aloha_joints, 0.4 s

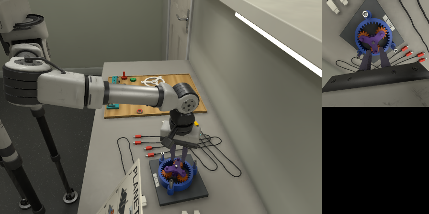R joints 76 102 -104 88 -78 77 123, 712 -312 82, 0 -1 -100, -92 39 0, 23. Torso joints 637. Base. Camera 587 -802 641, 11 80 -59, 99 -12 2
[1.325, 1.774, -1.817, 1.544, -1.363, 1.336, 2.140, 0.21, 0.637, 0.000, 0.000, 0.000]

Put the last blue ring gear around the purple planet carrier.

[1.257, 1.820, -1.783, 1.678, -1.348, 1.339, 2.236, 0.35, 0.637, 0.000, 0.000, 0.000]
